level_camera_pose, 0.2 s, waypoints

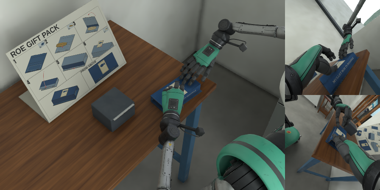R 238 1124 1034, -11 99 -8, -73 -14 -67, 30, tips 55 104 74, 27 143 97, 4 153 102, -18 145 97, -40 123 85. L 128 1068 894, 11 62 78, -9 79 -61, 22, tips 15 -28 124, 23 -65 125, 6 -65 125, -10 -40 66, -22 -39 60. Base. Camera 1953, 0 77 64, 100 1 0
R559781508489599492427486433030t500500500i500500500m500500500r500500500l500500500 L532767474511562578491579439022t500500500i500500500m500500500r500500500l500500500 B500500500

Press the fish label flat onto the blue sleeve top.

R561784509494600496427493432015i500501500m502475520 L532768474511562578491579439022i500501500m500501500
